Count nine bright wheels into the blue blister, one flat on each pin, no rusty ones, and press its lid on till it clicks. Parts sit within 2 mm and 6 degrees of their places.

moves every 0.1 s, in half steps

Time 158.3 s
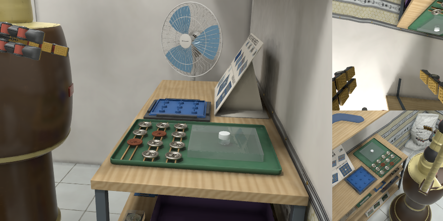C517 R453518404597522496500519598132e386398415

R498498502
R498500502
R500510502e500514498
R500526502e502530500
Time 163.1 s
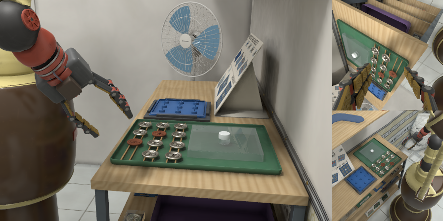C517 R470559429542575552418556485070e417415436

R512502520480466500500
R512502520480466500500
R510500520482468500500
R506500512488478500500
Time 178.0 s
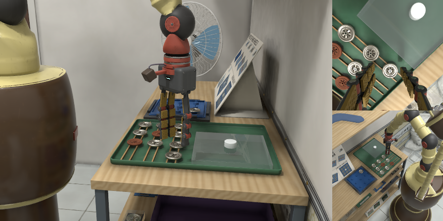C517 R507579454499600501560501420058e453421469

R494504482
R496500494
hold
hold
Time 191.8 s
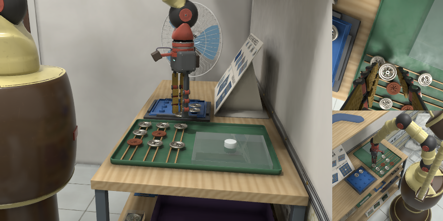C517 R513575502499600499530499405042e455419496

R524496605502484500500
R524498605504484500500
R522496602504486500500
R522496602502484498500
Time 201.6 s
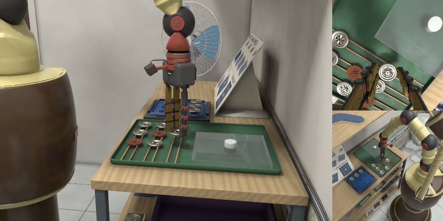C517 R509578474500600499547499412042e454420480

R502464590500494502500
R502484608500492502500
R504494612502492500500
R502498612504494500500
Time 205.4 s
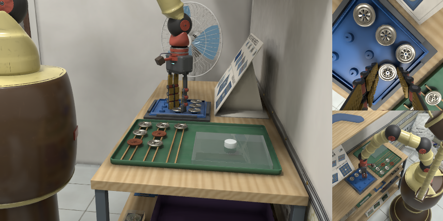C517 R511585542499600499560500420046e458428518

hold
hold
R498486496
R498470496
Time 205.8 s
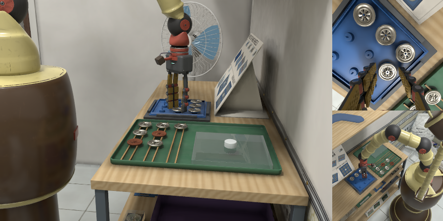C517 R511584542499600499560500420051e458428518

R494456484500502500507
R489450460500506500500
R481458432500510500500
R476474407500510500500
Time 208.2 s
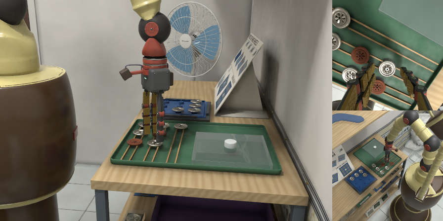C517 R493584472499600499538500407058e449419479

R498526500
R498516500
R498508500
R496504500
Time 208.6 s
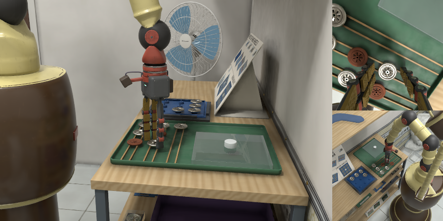C517 R493587472499600499538500407058e453422479

hold
hold
R498496498500500500475
hold
hold
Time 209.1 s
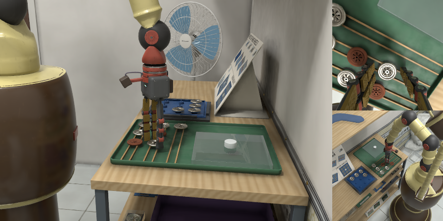C517 R493588472499600499538500407057e453422478

hold
hold
hold
hold
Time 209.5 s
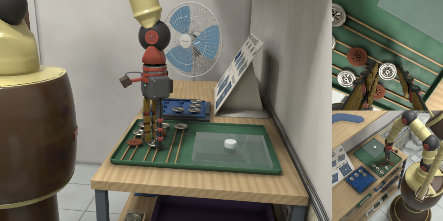C517 R493588472499600499538500407043e453422478

hold
hold
hold
R498496500
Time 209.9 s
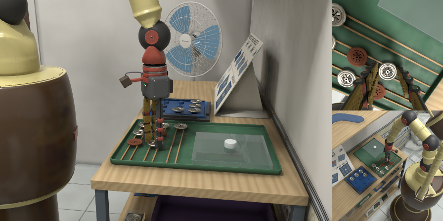C517 R493588472499600499538500407042e453422478

R498484500
R500468502
R502448514500498500500
R505440532500494500500
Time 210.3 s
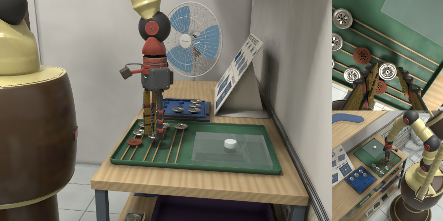C517 R493580474500600499539499408042e449418480

R515448562500492500500
R520466590500492500500
R526484609502492500500
R526494613502490500500
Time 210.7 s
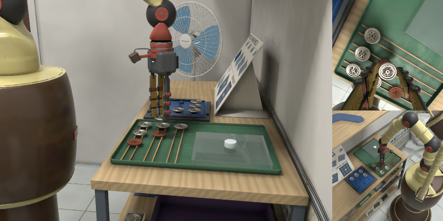C517 R497575489500600498543498410042e446414489

R524498611504490500500
R524498611504490500500
R524498611504490500500
R524498611502490500500
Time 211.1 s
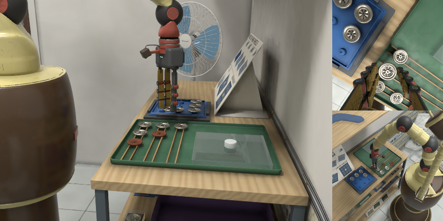C517 R503575515499600498551499414042e449416501

R526498611502492500500
R524498609504492500500
R526502609504490500500
R524506607504490500500
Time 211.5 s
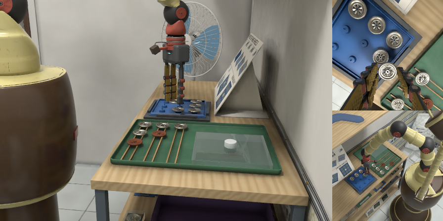C517 R509575538499600498556499417042e452420513

R522512594502492500500
R518514580502494498500
R513514560502494498500
R507510542
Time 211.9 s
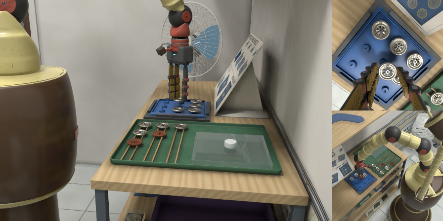C517 R513579554500600498560499420042e455426523

R505506526504498500500
R504502514
R502500506
R498498500
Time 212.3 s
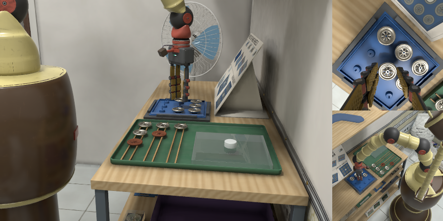C517 R513580557499600500560500420042e457428525

hold
hold
R498504496
R496512496
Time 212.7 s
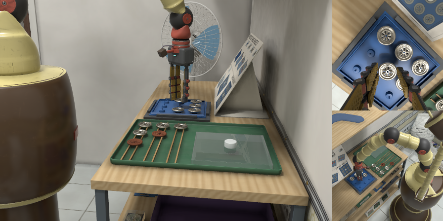C517 R513581557499600500560500420042e457428525

R496516496
R498514498
R498512498
R498510498
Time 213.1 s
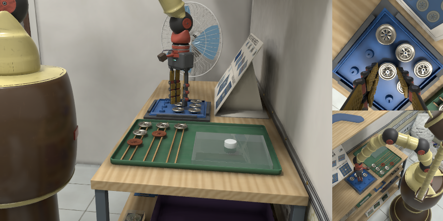C517 R513584556499600500560500420042e458430525

hold
hold
R498498498
hold
R498498498500500500510
R498498498500500500509
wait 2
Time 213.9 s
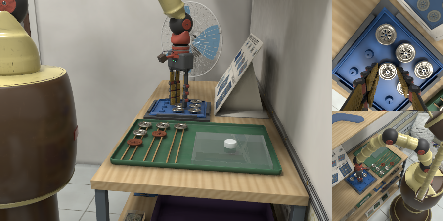C517 R513585557499600500560500420043e459431526

hold
hold
R498494498
R498480496500502500500
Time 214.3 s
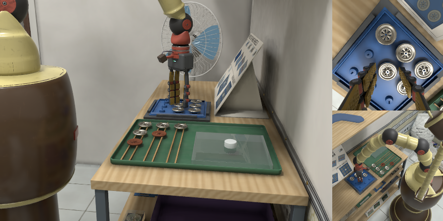C517 R513585556499600500560500420051e459431526

R496464492500506500506
R492452478500514500500
R485452460500524500500
R479464438500532500500
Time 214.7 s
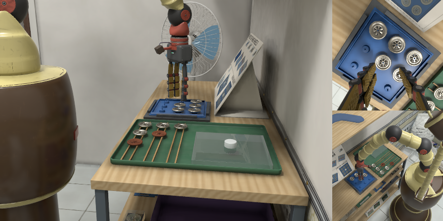C517 R511576551500600500550500413055e454425522

R474480419500536500500
R472494411500538500500
R474496411500540500500
R472500411498540500500
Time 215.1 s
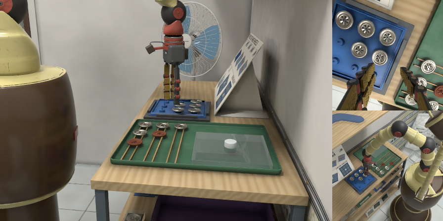C517 R506575533500600501524501403058e451419512

R470504411498538502500
R470510413498538502500
R474512415498536500500
R477514428498530500500
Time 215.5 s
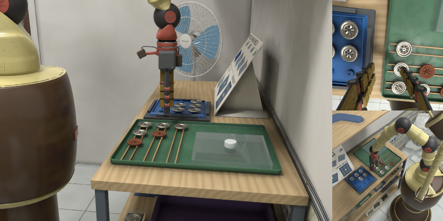C517 R500578516499600500497500400058e449418504

R481512446500524500500
R487510466498516500500
R490506478498510500500
R496500488
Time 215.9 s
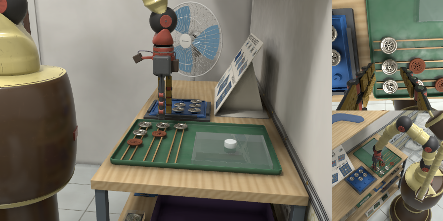C517 R498580509499600500487500401058e450418500

hold
hold
hold
R498512496
R498528494
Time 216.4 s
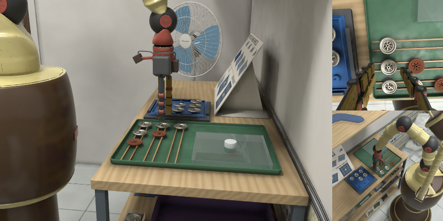C517 R498581509499600500487500401058e450419500

R496534494
R498526496
R496516496
R496508498
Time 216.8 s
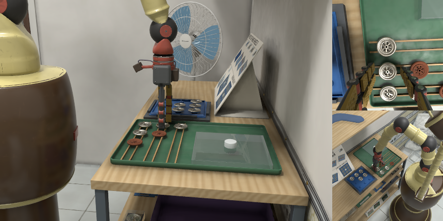C517 R498587508499600500487499401058e454423500

R498502498
hold
hold
R500496498500500500475
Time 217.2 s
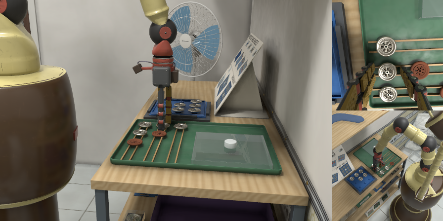C517 R498588508499600500487499401058e455423500

hold
hold
hold
hold
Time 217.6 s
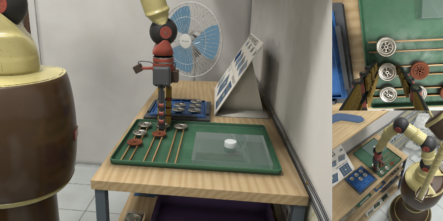C517 R498588508499600499487499401044e455423500

hold
hold
hold
hold
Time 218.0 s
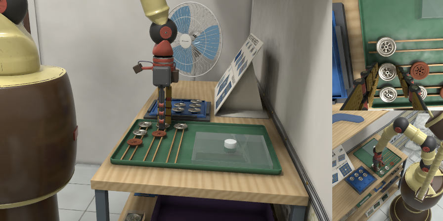C517 R498588508499600499487499401042e455423500

hold
R498496498
R498484498
R498468502
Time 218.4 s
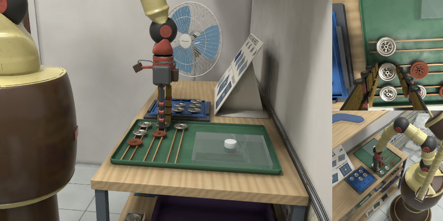C517 R498587508499600499487499401042e454423500

R502446514500492500500
R505438530500480500500
R517448560500470500500
R524468591500466500500
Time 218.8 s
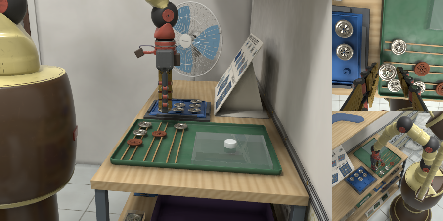C517 R500576517500600499502499400042e448417502

R530484609500464502500
R530494613502462500500
R528498611504462500500
R528498609504462500500
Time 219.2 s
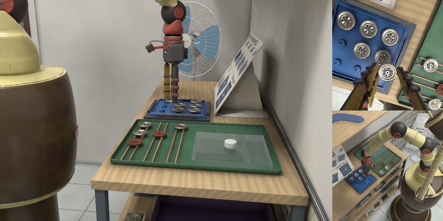C517 R507575541499600498529499404042e451420514

R528500609502462500500
R528506607502462500500
R526512597502466500500
R522514580504472498500
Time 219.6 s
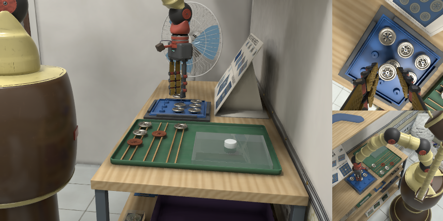C517 R513577562499600498552499415042e455426526

R515514560504478498500
R509510542502484498500
R505506526502490500500
R504502514
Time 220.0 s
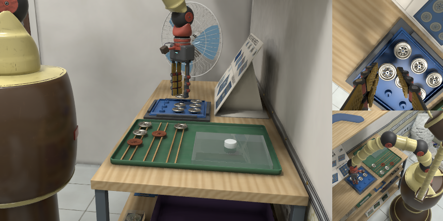C517 R515579570499600499560500420042e457431532

hold
R500496500
hold
hold
R498504498
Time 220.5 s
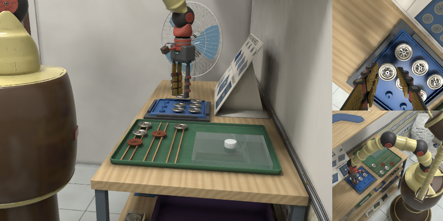C517 R515580571499600499560500420042e457432532

R498512498
R498516498
R498514498
R498512498
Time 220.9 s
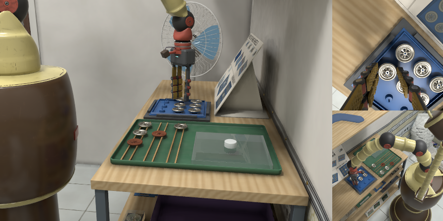C517 R515583571499600499560500420042e459434533

R498510498500500498500
hold
hold
R498498498500500500510
R498498498500500500509
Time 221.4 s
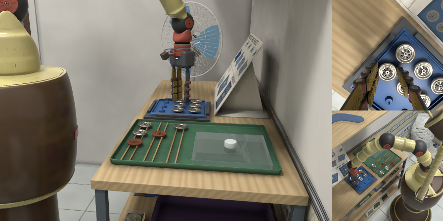C517 R515585571500600499560500420042e459435533

hold
hold
hold
hold
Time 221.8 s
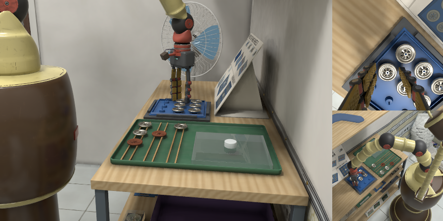C517 R515585571500600499560499420051e459435534

R498492498
R498478496500498500500
R498460490500498500506
R499450468500496500500
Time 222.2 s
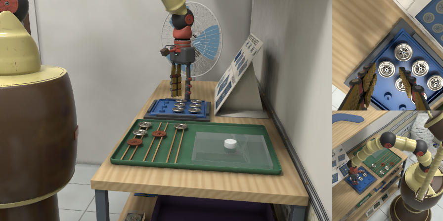C517 R515580570500600499561499421051e458432532

R495452440500492500500
R496466410500488500500
R494482390500488500500
R492496382500488502500
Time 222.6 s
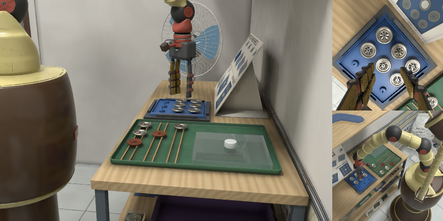C517 R514575551500600500567500426057e455425522

R492498382500488502500
R494498382498488500500
R492500380498488500500
R492508380498486500500
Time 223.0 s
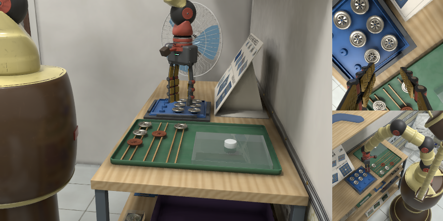C517 R513575527499600501574501432057e455421509

R492514386498486500500
R494516404498490500500
R496516426498492500500
R497512452
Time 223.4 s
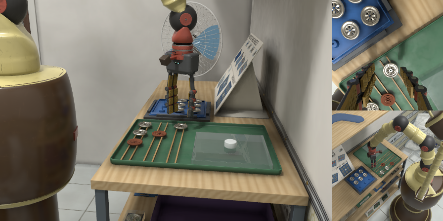C517 R512579509499600501579501438057e456421499

R497508470498496500500
hold
R498498494
hold
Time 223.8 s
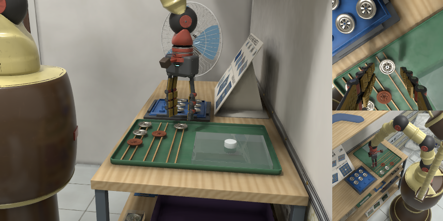C517 R512580506499600500579501439057e457422498

hold
R498514500
R498530502
R496534500
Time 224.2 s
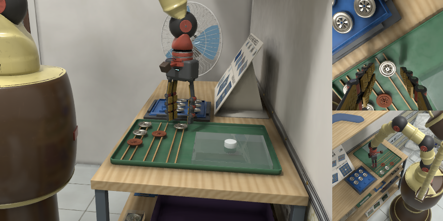C517 R512584507499600500579501439057e459424498

R498524500500500498500
R498516498
R498508498
R500502498
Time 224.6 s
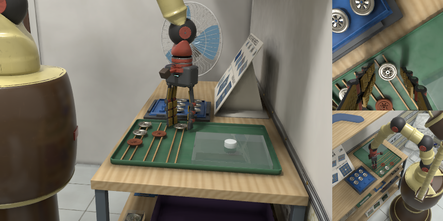C517 R512588507499600500579500439057e461427499

hold
hold
R498496498500500500475
hold
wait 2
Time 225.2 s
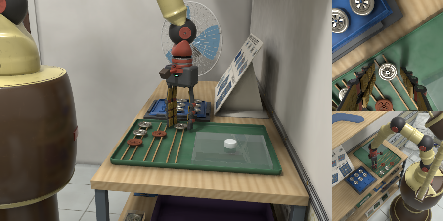C517 R512588507499600500579500439055e461427499

hold
hold
hold
hold
